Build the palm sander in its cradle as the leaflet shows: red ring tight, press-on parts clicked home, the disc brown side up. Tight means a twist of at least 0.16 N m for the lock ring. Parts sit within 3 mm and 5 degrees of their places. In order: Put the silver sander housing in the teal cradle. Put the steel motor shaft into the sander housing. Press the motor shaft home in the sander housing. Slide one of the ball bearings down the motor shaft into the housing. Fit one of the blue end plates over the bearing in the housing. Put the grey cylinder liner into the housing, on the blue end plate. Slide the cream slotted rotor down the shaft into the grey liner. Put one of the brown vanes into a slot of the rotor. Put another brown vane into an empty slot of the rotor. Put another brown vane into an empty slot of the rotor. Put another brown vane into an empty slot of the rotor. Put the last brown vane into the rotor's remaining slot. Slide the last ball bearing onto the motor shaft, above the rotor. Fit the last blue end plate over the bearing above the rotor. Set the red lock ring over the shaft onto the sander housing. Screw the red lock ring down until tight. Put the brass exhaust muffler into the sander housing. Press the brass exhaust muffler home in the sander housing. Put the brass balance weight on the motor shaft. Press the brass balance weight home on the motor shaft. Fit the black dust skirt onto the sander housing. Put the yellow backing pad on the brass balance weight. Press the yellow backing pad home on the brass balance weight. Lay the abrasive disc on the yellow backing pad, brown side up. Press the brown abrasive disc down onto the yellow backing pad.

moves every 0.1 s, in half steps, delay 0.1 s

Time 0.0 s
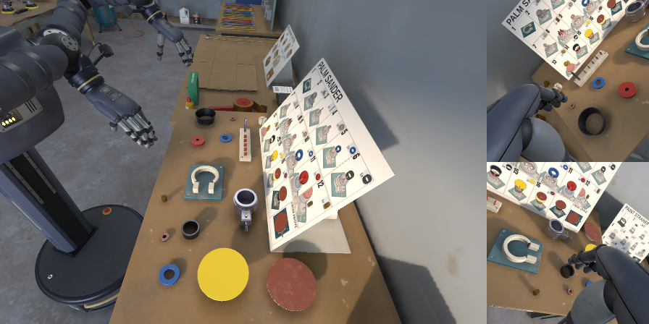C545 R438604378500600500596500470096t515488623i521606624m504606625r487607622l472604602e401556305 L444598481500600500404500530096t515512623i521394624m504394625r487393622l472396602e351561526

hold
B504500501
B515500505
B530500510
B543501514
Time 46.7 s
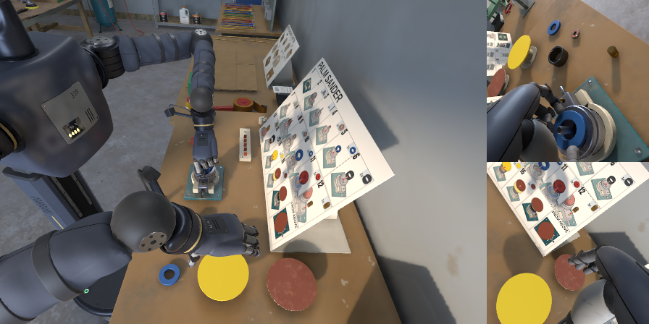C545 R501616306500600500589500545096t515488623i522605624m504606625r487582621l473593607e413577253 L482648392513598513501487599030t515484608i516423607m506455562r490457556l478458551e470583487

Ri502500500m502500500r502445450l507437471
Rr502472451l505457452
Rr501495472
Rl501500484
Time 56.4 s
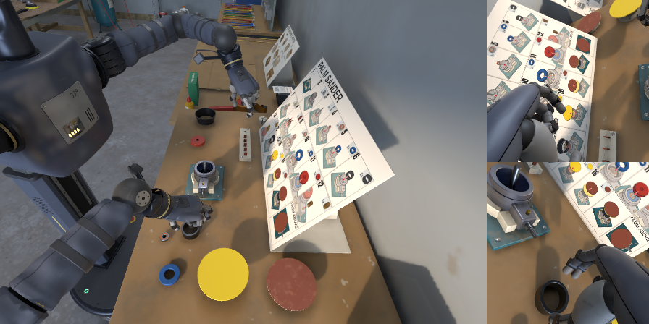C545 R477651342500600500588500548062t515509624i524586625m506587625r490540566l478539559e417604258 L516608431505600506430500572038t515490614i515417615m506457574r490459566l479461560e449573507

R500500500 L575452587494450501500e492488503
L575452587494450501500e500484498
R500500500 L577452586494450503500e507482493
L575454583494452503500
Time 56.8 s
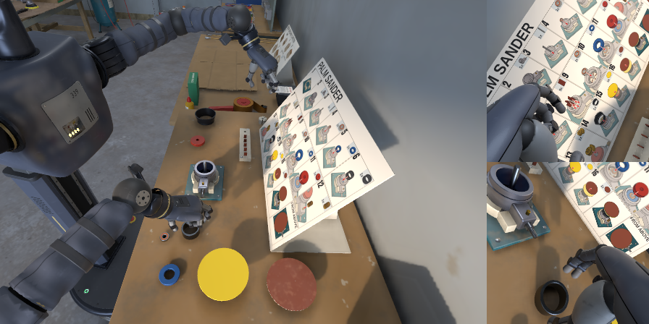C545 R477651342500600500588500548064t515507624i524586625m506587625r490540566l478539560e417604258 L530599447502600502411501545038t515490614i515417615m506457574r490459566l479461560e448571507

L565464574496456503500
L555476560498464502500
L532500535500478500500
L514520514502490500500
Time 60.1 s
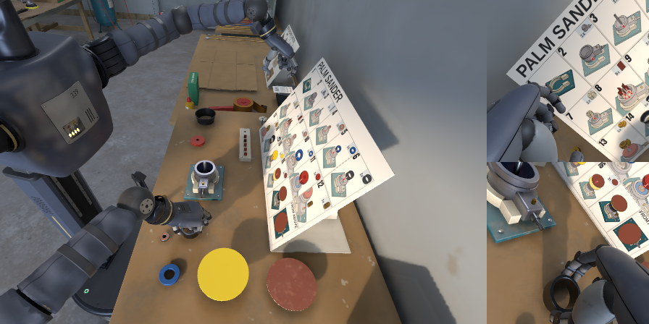C545 R477655342500600500588500548046t515515624i524576626m506576626r490540561l479540555e417606259 L542597461500600500402500520038t515490614i515417615m506457574r490459566l479461560e451569504

R506434560
R509438590r500501497l500500498e589490558
R510444608e602488578
R511446614e601486593
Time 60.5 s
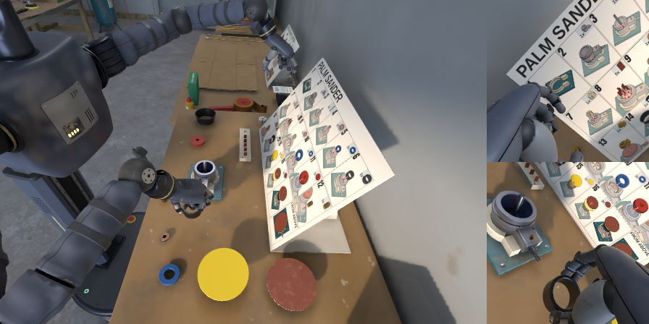C545 R479642357500600500588500548046t515515624i524576626m506576626r490540558l479540553e435604271 L542597461500600500402500520038t515490614i515417615m506457574r490459566l479461560e451569504

R509446614r499501499l500501499e592482600
R509444612e583474606
R509458602
R509480588t500512498r500501499l500501499
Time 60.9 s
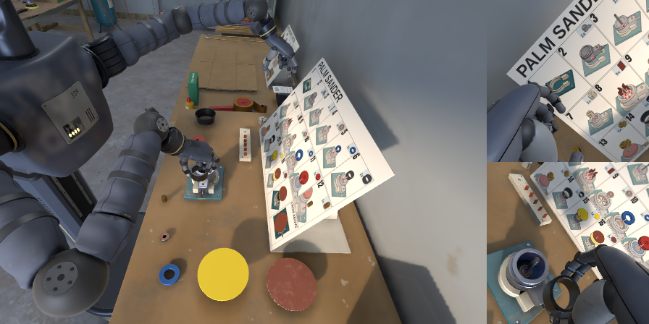C545 R481630384500600500588500548046t515515624i524576626m506576626r490541557l478541552e452600293 L542597461500600500402500520038t515490614i515417615m506457574r490459566l479461560e451569504

R506504560
R503522528
R499524506
R498512498
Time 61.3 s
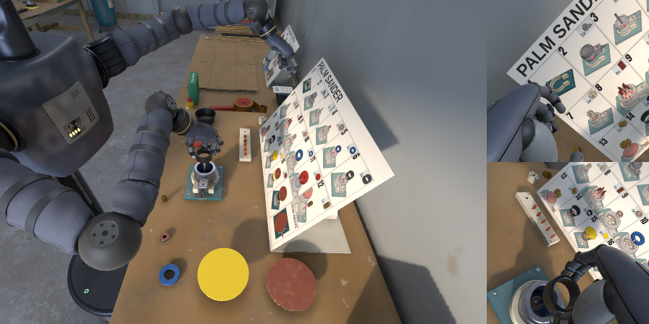C545 R482633392500600500588500548046t515515624i524576626m506576626r490542556l478542551e455601301 L542597461500600500402500520038t515490614i515417615m506457574r490459566l479461560e451569504

hold
R500500500
hold
R500506500498500498500
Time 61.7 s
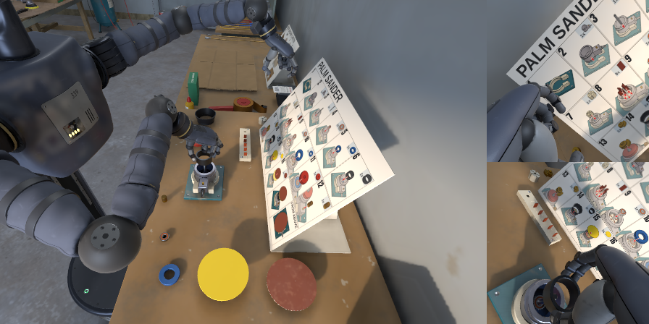C545 R482634392500600500588500548046t515515624i524576626m506576626r490542556l478542551e455602300 L542597461500600500402500520038t515490614i515417615m506457574r490459566l479461560e451569504

R498518502493500495500
R498528502491500493500
R498530502491500493500
R498526502493500495500
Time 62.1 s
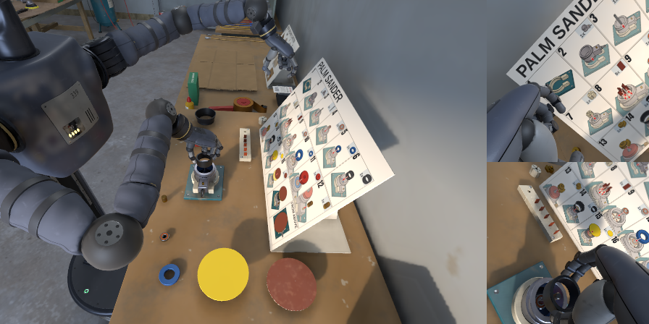C545 R482638392503600495588499548046t515515624i524576626m506576626r490542556l478542551e456603302 L542597461500600500402500520038t515490614i515417615m506457574r490459566l479461560e451569504

R498518500496500499500
R500510498
R500506498
R500504500
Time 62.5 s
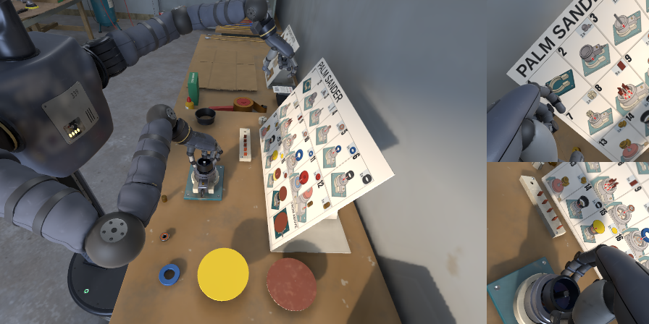C545 R482642392505600492588500548046t515515624i524576626m506576626r490542556l478542551e455604303 L542597461500600500402500520038t515490614i515417615m506457574r490459566l479461560e451569504

R498502502
R497502505
hold
R500500502502500502500
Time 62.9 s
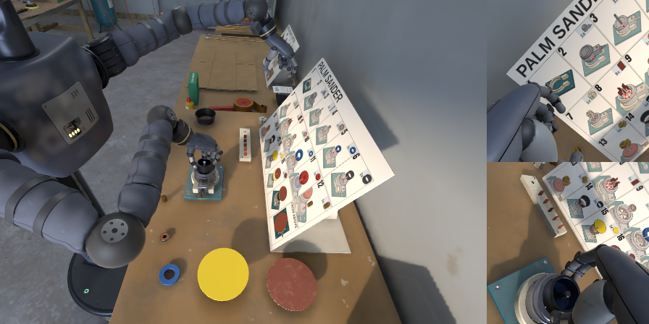C545 R482643393505600492588500548046t515515624i524576626m506576626r490542556l478542551e455605304 L542597461500600500402500520038t515490614i515417615m506457574r490459566l479461560e451569504

R502502498509500503500
R501504496511500506500
R501504496513500506500
R501504496511500504500e491504481
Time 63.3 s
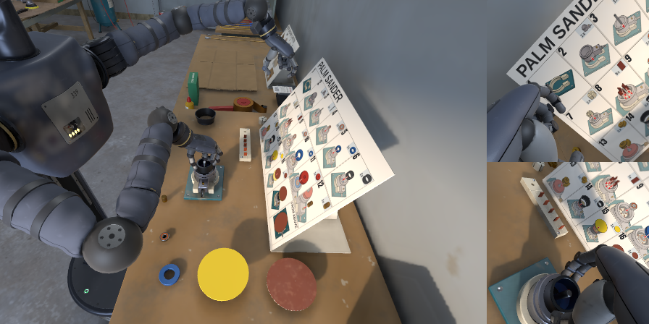C545 R482644392501600500588499548046t514515624i523576626m506576626r490542556l478542551e453607300 L542597461500600500402500520038t515490614i515417615m506457574r490459566l479461560e451569504

hold
Rt502512499m500494498r500501500
hold
hold
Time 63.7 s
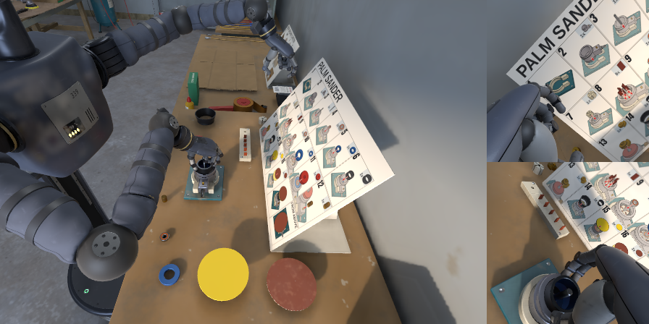C545 R482644392500600502588499548046t515515624i523576626m506576625r490542556l478542551e453607299 L542597461500600500402500520038t515490614i515417615m506457574r490459566l479461560e451569504

Li500499501m500500501
Lt501505505i501494506m499499512
Lt503512508i504485509m498485535
Lt500519509i506481508m499463547
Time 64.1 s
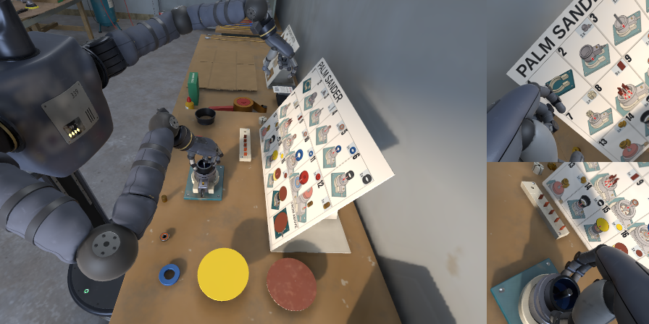C545 R482644392500600502588499548046t515515624i523576626m506576625r490543556l478542551e453607299 L542597461500600500402500520042t516492617i515412619m506457581r490459566l479461560e451569504

Lt498516505i507488504m501442538
Lt500510501i505497501m502456519
Lt500504499i503498499m501472502
Lm500488499
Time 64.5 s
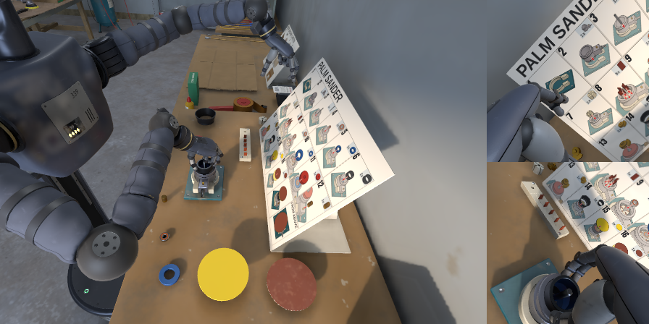C545 R482644392500600502588499548046t515515624i523576626m506576625r490543556l478542551e453607299 L542597461500600500402500520094t516511624i522400626m506403627r490459566l479461560e451569504

Lm500493499
Lt499501500
hold
hold
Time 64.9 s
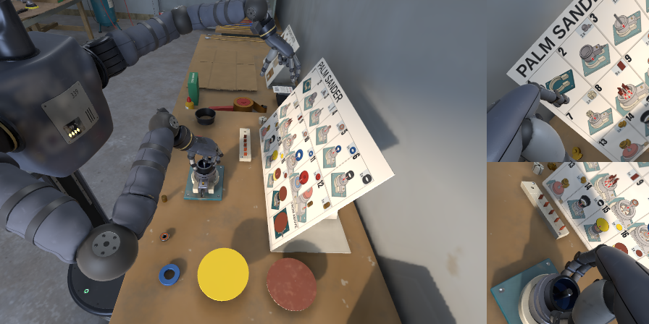C545 R482644392500600502588499548046t515515624i523576626m506576625r490543556l478542551e453607299 L542597461500600500402500520096t515512623i523398626m506394625r490459566l479461560e451569504

hold
R500500500t500506499i500497499m500497499 L500482502t500491502i501506500m500508500
Rt500499500i500499500m500499500 L499474506t500486502i501509500m500512500
Rt500498500i500502500m500502500 L493506521t500486501m500512500
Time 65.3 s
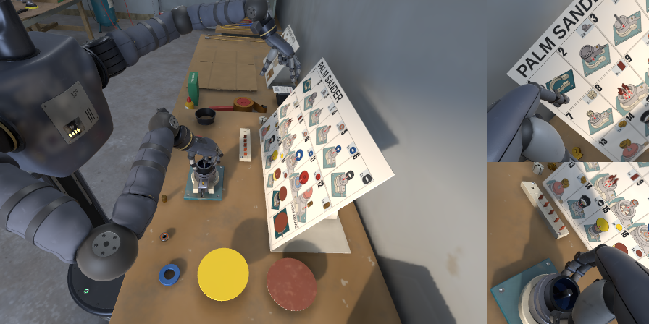C545 R482644392500600502588499548046t515514624i524576625m506576625r490543556l478542551e453607299 L542594461500600500402500520094t515509624i524401626m506398625r490459566l479461560e452569504

Rt500498500i500503500m500503500 L487552541i500509499m500512500
Rt500497500i500504500m500504500 L485586557t500495500i500510500m500512500
R500496502t500495500i500508500m500507500r500499502l500499501 L486604561i500511500m500512500
R500482500t500497500i500506500r500497503l500499503 L485612557t500499498i500510500m500510500e456530528
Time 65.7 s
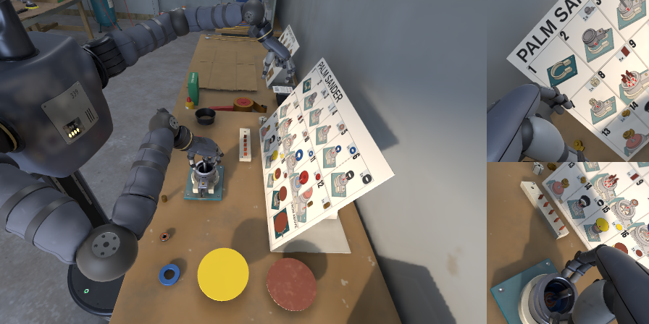C545 R482644392500600502588499548053t515511624i524579626m506579625r490543556l478542551e453607299 L540607470500600500402500520066t515495626i524414626m506414625r490459566l479461560e444575510

R499468492r500498506l501497504 L484614551t500493499i500504500m500505500e461524523
R495456468500498502500r500499504l501499505 L487614543t500490500i500503500m500503500e472522515
R492452439498496502500r500500503 L490616536t499500500e483520509
R488462407498494500500r500500502l500500503 L494606523t500497500i500504499m500504499r500500499l500500499
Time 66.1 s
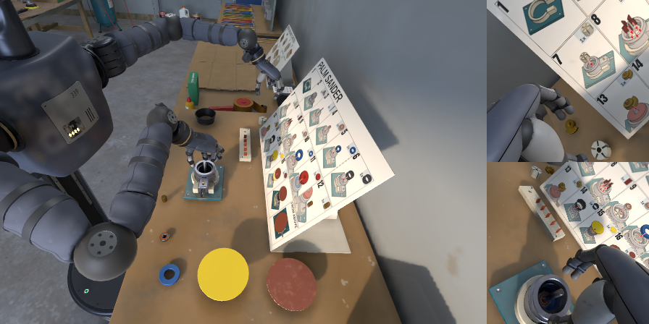C545 R481636388500600502587499549060t515509624i524584626m506584625r490540562l479539556e452602293 L537632481500600500402500520053t515489625i524421626m506421625r490459566l479461560e438580513

R485474385500494500500r500500502 L498590511t500498500i500501500m500501500r500500501l500501500
R483480375500492500500r500500502l500500502 L498566500
R483480375500492500500r500500502 L498542498t500500499r500500501l500500501
R483480375500492500500r500500502 L498520500t500496500i500502500m500502500r500500499l500500499
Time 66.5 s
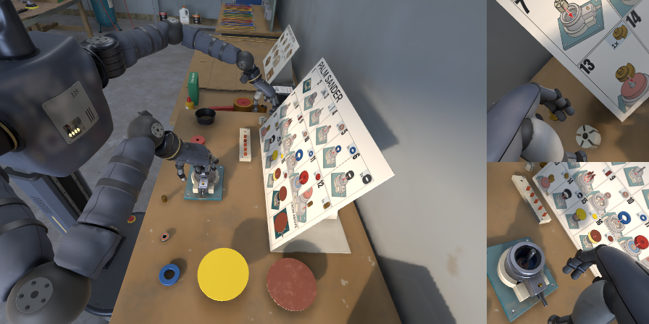C545 R478630360501600501584499554060t515509624i524584626m506584625r490540564l478539559e436599270 L536650483500600500402500520050t515487624i524422626m506423625r490460566l479461560e439583513

R484480377498492502500 Lt500497500i499500500m500499500r500500499l500499500
R484480377498494502500r500500501e388464423 Li500499500m500499500
R483480375500494500500 Li500499500r500500501
R483480375500492500500
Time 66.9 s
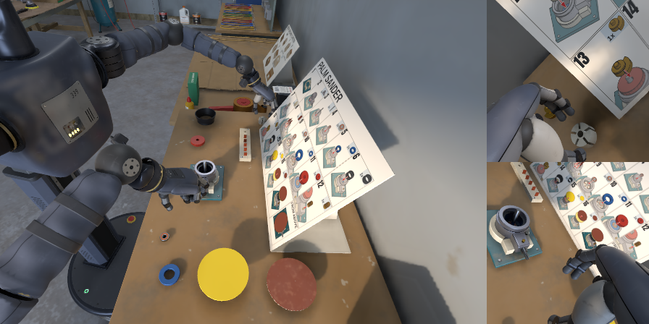C545 R474626333500600501581499558060t515509624i524584626m506584625r490540566l478539559e410592252 L536651483500600500402500520047t515484624i524422626m506422625r490460566l479460560e439583513

R484482379498492500500
R486488393498494500500
R489496413498496500500 Ll500501500
R495512446500496502500
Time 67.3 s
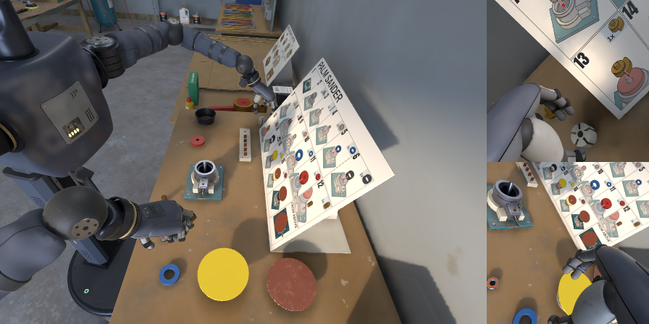C545 R471623310501600500579499562060t515509624i524584626m506584625r490540566l478539559e390587247 L536651483500600500402500520047t515484625i524422626m506422625r490460566l478461560e439583513

R498524478500498502500
R499520496
R500508500
hold
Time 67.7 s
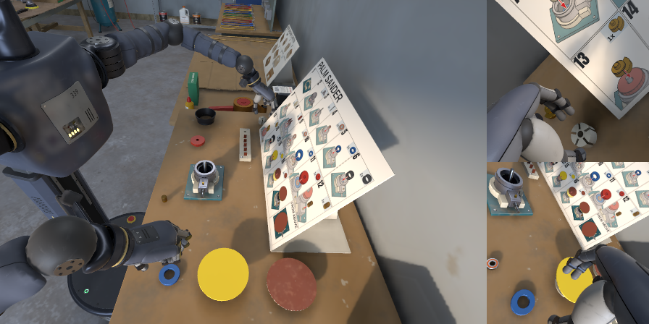C545 R471627307500600500578500562060t515509624i524584626m506584625r490540566l478539559e387588246 L536651483500600500402500520047t515484625i524422626m506422625r490460566l478461560e439583513

hold
L500518500
L502536500
L502540500
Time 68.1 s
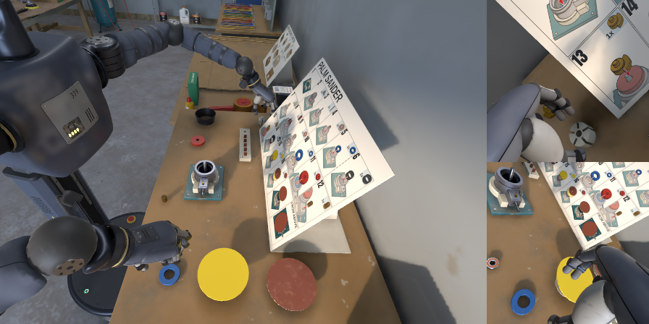C545 R471627307500600500578500562060t515509624i524584626m506584625r490540566l478539559e388588246 L537656483500600500402500520047t515484625i524422626m506422625r490460566l478461560e440584512

L502532500
L500518498
hold
hold
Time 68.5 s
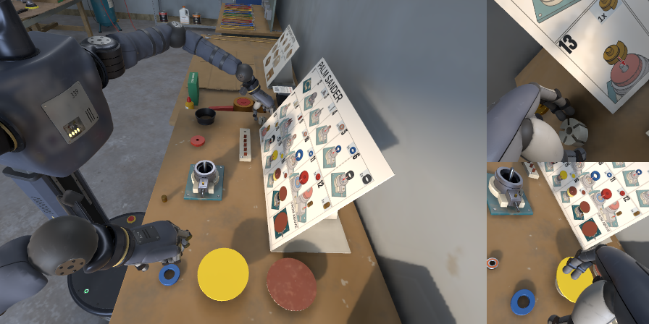C545 R471627307500600500578500562060t515509624i524584626m506584625r490540566l478539559e388588246 L536659483500600500402500520047t515484625i524422626m506422625r490460566l478461560e441585512

hold
Lt500496500i500505500m500504500
Lt500495500m500505500
Lt500495500i500505500m500505500
Lt500495500i500506500m500505500
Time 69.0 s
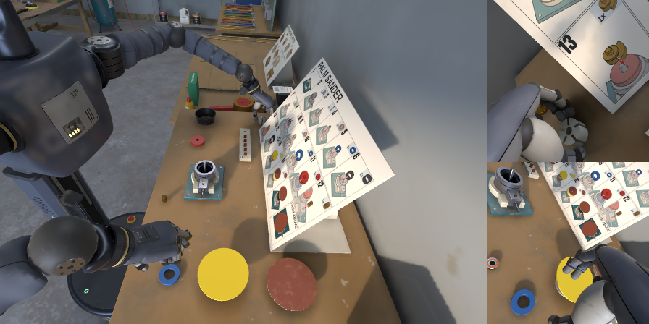C545 R471627307500600500578500562060t515509624i524584626m506584625r490540566l478539559e388588246 L537659483500600500402500520038t515480625i524427626m506426625r490460566l478461560e441585512

Lt500496500i500505500m500505500
Lt500496500i500506500m500505500
Lt500499500i500503500m500505500
Lt500497499m500501499
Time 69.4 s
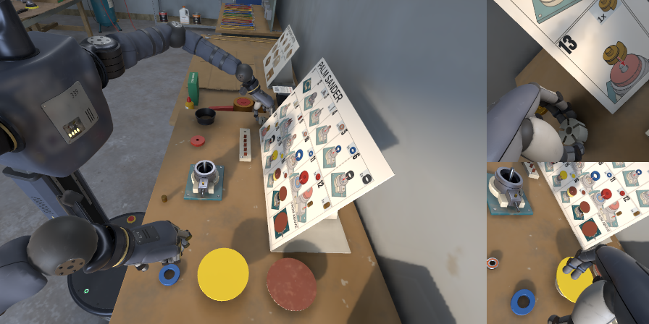C545 R471627307500600500578500562060t515509624i524584626m506584625r490540566l478539559e388588246 L537659483500600500402500520031t515478625i524432626m506431626r490460566l478461560e441585512

Lt500491498i499504499m500503499r500500498l501499499
Lt501485497i499506498m500504498r500500497l501499497
L500498500t501484497i499507498m500506498
L500482500i499508498m500507498r500500497l501500497
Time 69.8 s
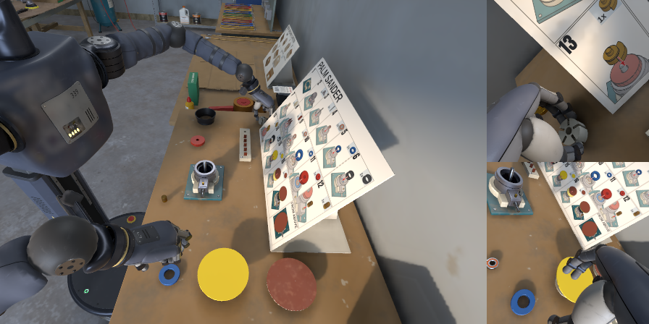C545 R471627307500600500578500562060t515509624i524584626m506584625r490540566l478539559e388588246 L537659483500600500402500520030t515476624i524432626m506431625r490460564l479460558e441585512

L500462500r500500497l500500498
L497438496500502500500m500508498r500500497l500500498
L489422486500504500500r500500497l500500498
L472426452500516500500
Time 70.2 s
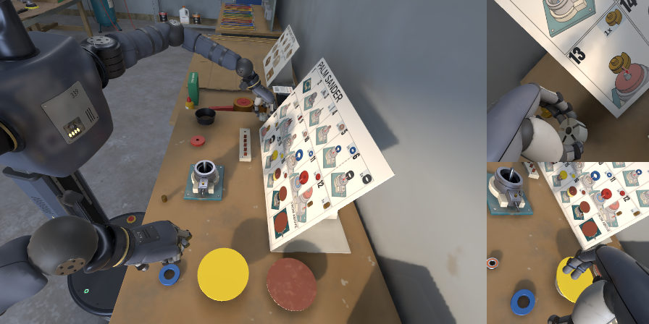C545 R471627307500600500578500562060t515509624i524584626m506584625r490540566l478539559e388588246 L536647482500600500402500521029t515476624i524432625m506432625r490460561l479460555e438583513

L452444419500528500500r500500497l500499498
L440466398500534500500
L436480393500536502500e494492503
L435488389498536502500t502485496r499499498l500499498e502492500
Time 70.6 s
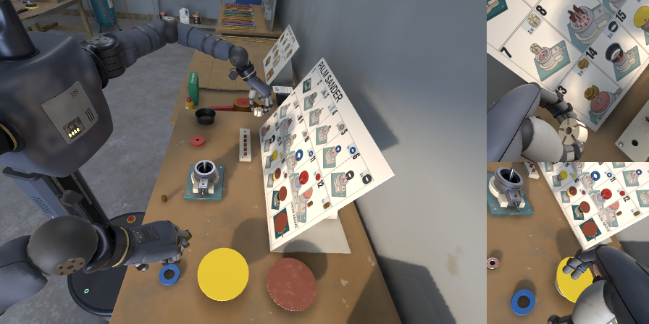C545 R471627307500600500578500562060t515509624i524584626m506584625r490540566l478539559e388587246 L526639465501600501408500540029t515476624i524432625m506432626r490460558l479459553e435581515

Re502498500 L435488389498536500500e510494496
L433488390500536502500
L435484389500538502500r500498499
L435486389498538500500
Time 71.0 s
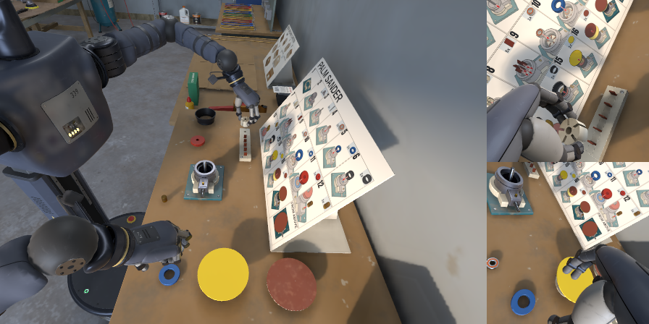C545 R471627307500600500578500562060t515509624i524584626m506584625r490540566l478539559e388587246 L511636441500600501422500563029t515476624i524432625m506432626r490459556l478459551e438580513

L435488391498536500500
L436488393498536502500e550488469
L435486391500536502500
L435484391500536500500
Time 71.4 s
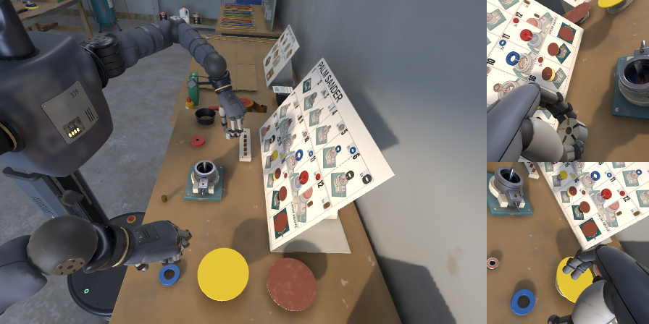C545 R471627307500600500578500562060t515509624i524584626m506584625r490540566l478539559e388587246 L497633418500600500442500582029t516476624i524432625m506432626r490457556l478459551e449578507

L438486393498536500500
L444492406498532500500e562490445
L453498423498526500500e552486447
L472512452498516500500e533498466
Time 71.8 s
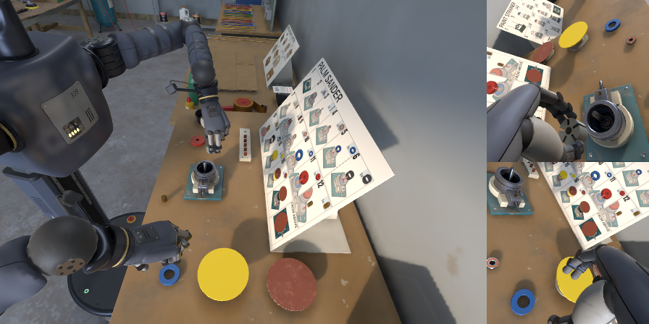C545 R471627307500600500578500562060t515509624i524584626m506584625r490540566l478539559e388587246 L483631394500600500467500594029t516476624i524432625m506432626r490457556l478459551e462576496

L488524480
L497518496500502500500
hold
hold
